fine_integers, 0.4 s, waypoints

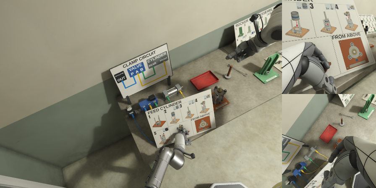R 565 -387 1342, 53 62 -58, 5 -70 -71, 12, tips 16 30 122, 18 71 123, 7 47 80, -11 43 71. L 558 -115 860, -14 -61 -78, -77 56 -30, 11, tips 16 -31 122, 18 -70 123, 7 -47 80, -11 -43 72. Base. Camera 374 256 1990, 49 -31 -82, -71 -68 -17
56485,-38666,134172,-22594,2121,-6707,1233,1633,3020,12212,1798,7060,12317,685,4686,7977,-1078,4330,7087,55821,-11472,85965,10758,-24073,7429,1137,1644,-3090,12224,1829,-7030,12339,676,-4664,8002,-1104,-4327,7156,0,0,0

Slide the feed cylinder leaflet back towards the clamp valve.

56491,-38665,134175,-22599,2114,-6707,1247,1642,2997,12135,1792,7044,12312,679,4688,7930,-1079,4325,7089,57169,-11882,85975,10784,-24083,7420,1196,1628,-3096,12228,1776,-7069,12338,674,-4673,8022,-1112,-4326,7143,-15,-4,3
